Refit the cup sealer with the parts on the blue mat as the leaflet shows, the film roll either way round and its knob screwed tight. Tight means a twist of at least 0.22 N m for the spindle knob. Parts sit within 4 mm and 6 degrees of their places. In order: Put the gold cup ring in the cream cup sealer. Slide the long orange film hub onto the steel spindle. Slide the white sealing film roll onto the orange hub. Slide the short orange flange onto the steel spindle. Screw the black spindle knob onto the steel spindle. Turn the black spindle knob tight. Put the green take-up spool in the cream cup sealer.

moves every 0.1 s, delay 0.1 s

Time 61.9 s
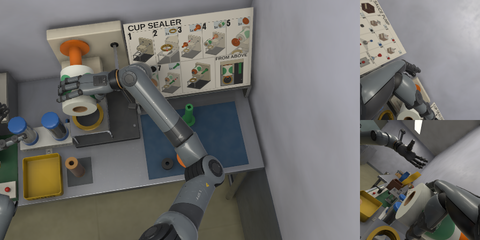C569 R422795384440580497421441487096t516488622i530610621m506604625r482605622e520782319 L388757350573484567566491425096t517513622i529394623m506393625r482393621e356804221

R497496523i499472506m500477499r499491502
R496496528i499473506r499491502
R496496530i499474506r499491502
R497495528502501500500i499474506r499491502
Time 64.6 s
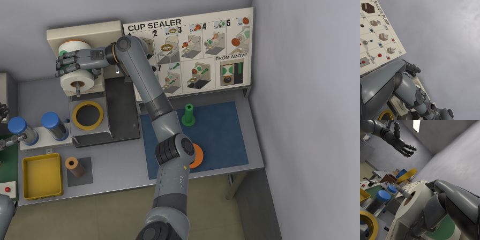C569 R418795405441581497420441487096t517485621i530611621m506605625r482605622e499772332 L388757350573484567566491425096t517513622i529394623m506393625r482393621e356804221

Rt500501501i500501499m500502499r500502499
Rt500501500i500502498m500503498r500503498
Rt500497499i501508496m500508496r499508496
Rt500490494i501511493m500512493r499511493
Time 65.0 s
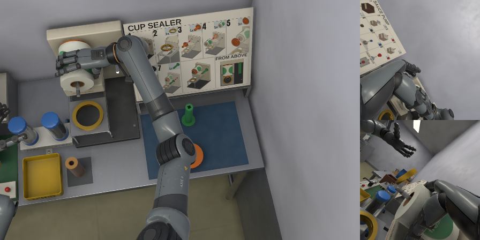C569 R419795405441580498420441487096t517481619i530612620m506608624r482608620e500771332 L388757349573484567566491425096t517513622i529394623m506393625r482393621e356804221

R501498500t500492494i501507495m500508495r499508495
R506491501i500502498m500503498r500503498
R514482503t500502501i500498502
R521473502t500504503i500496503
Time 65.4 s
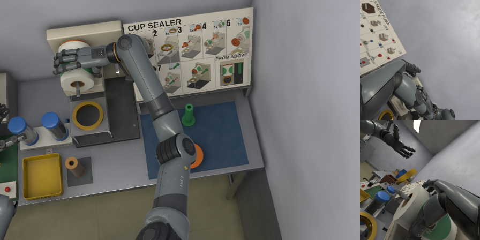C569 R420792406441581498420441487096t516473613i531620614m506617618r481617615e500771332 L387757349573484567566491425096t517513622i529394623m506393625r482393621e356804221

R523470501i500496503
R518475500
R511485500t500500499
R505494500
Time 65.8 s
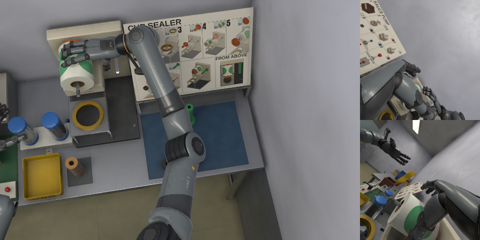C569 R428781406441581498420441487096t517477617i530616618m506617619r481617615e506768332 L388757349573484567566491425096t517513622i529394623m506393625r482393621e356804221

hold
R500500500
hold
hold
Rt500499500
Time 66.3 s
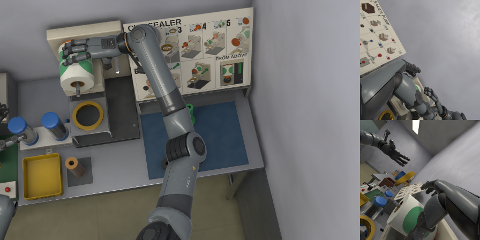C569 R429780406441580498420441487096t517478617i530616618m506617619r481617615e506768332 L388757349573484567566491425096t517513622i529394623m506393625r482393621e356804221

R499501501
hold
hold
hold
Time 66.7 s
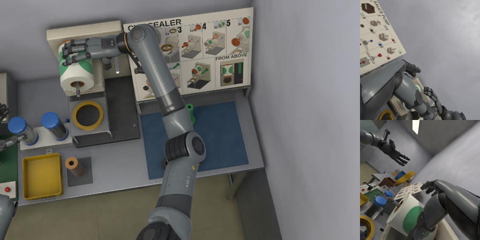C569 R429781407441581498420441487096t517477617i530616618m506617619r481617615e506767332 L388757349573484567566491425096t517513622i529394623m506393625r482393621e356804221

hold
Rt500502501i500498502m500499501r501495502
Rt500505503i499494504m500496503r503467503
Rt500508505i499492505m500493505r506434483
Rt500508504i499492504m500492505r505435457
Rr502463452
